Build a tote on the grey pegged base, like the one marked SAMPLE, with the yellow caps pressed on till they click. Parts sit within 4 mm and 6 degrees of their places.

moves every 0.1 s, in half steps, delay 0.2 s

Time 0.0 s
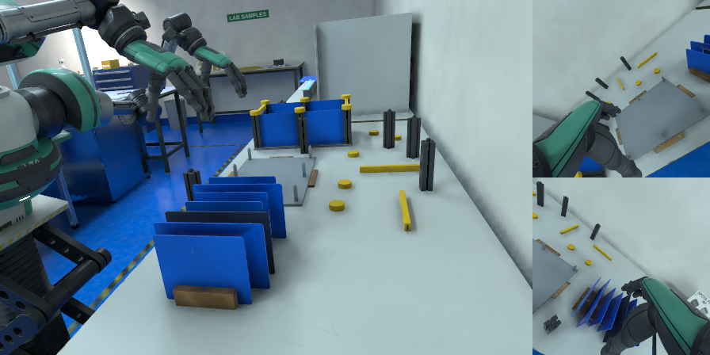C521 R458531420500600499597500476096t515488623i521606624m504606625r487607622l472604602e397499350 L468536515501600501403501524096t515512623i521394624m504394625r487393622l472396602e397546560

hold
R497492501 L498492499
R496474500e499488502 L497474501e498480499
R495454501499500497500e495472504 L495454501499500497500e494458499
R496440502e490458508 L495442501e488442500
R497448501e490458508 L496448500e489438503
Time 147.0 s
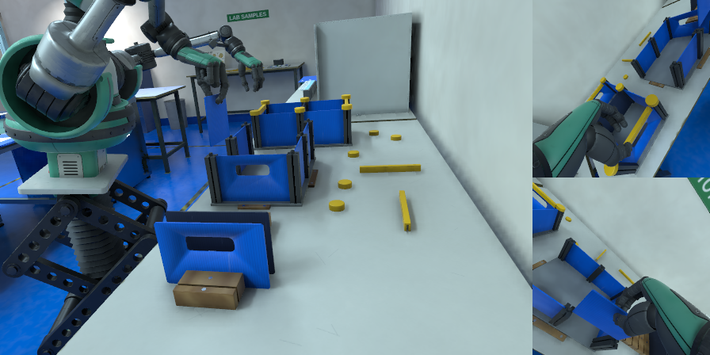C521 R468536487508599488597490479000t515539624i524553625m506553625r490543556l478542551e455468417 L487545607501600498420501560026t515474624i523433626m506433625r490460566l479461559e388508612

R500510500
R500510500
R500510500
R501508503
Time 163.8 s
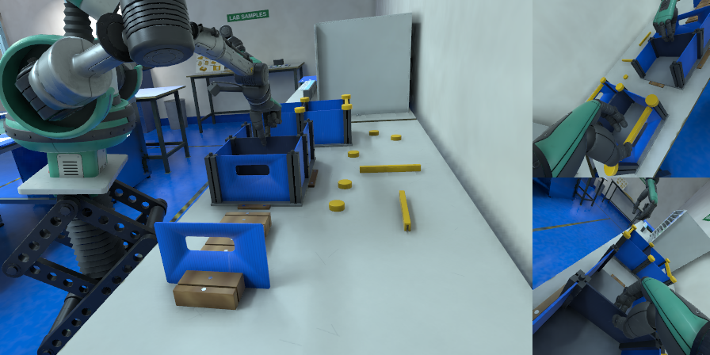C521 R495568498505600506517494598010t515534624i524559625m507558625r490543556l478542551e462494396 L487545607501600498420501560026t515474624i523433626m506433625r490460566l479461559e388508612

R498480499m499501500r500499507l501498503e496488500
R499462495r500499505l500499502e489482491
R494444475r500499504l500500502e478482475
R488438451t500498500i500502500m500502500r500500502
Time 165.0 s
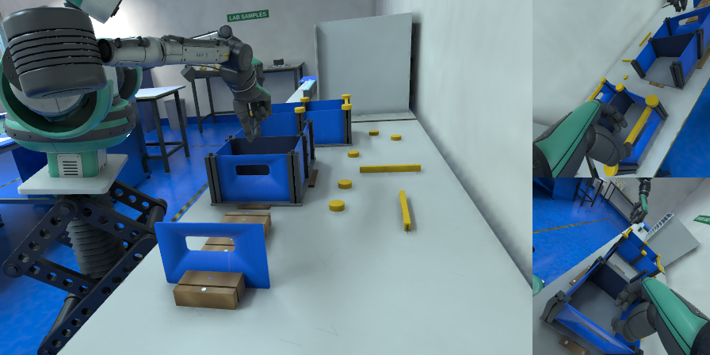C521 R487555458505600506519493598018t515530624i524563625m506563625r490540566l479539559e428507363 L487545607501600498420501560026t515474624i523433626m506433625r490460566l479461559e388508612

R469504360498502503500
R468506359e400572491
R469506360498502503500e411566500
R469506360e428554508
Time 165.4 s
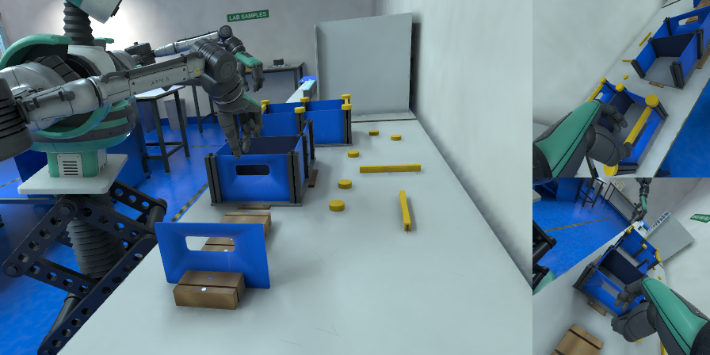C521 R481556430503600507520493598018t515530624i524563625m506563625r490540566l479539559e405522357 L487545607501600498420501560026t515474624i523433626m506433625r490460566l479461559e388508612

R469504360498502503500e438538510
R468504362e452530511
R470510370498502503500e464520509
R476512385e477516507
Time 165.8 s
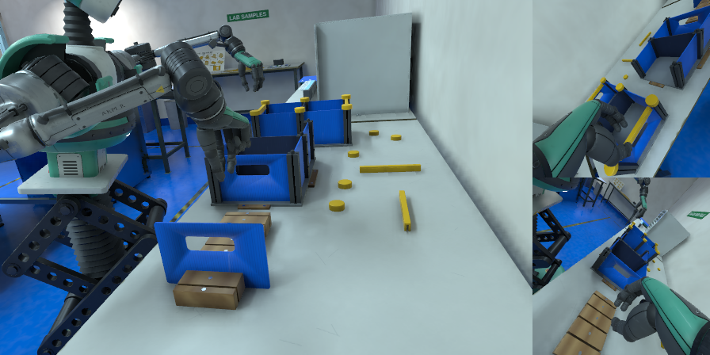C521 R475557402502600507522493597018t515530624i524563625m506563625r490540566l479539559e391531359 L487545607501600498420501560026t515474624i523433626m506433625r490460566l479461559e388508612

R484514418
R489514452499500502500
R496510479
hold
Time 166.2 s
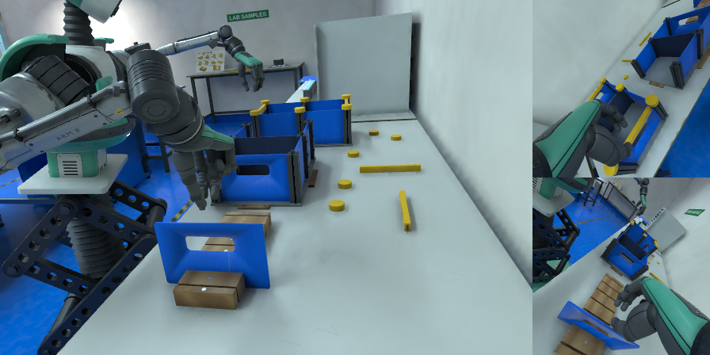C521 R470559382502600507522493597018t515530624i524563625m506563625r490540566l479539560e388534360 L487545607501600498420501560026t515474624i523433626m506433625r490460566l479461559e388508612

hold
R498500499
hold
hold
R499508502t500501500i500499500m500499500
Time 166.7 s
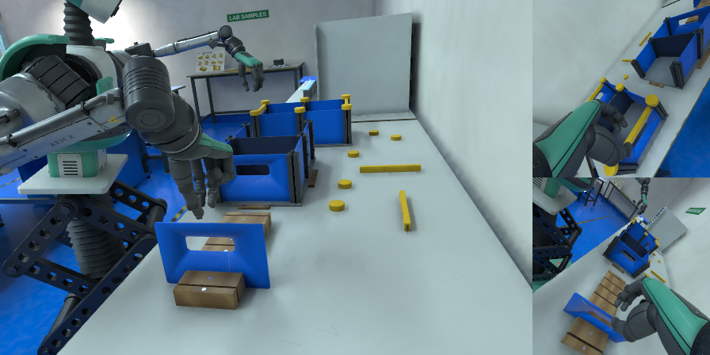C521 R470560380501600506523494597018t515530624i524563625m506563625r490540566l479539560e388534360 L487545607501600499420501560026t515474624i523433626m506433625r490460566l479461559e388508612

R499518502t500503500
R499532502t500501500
R499542502t500502500m500498500
R497540501t500506498i499497499m500496498r500500498l500500498
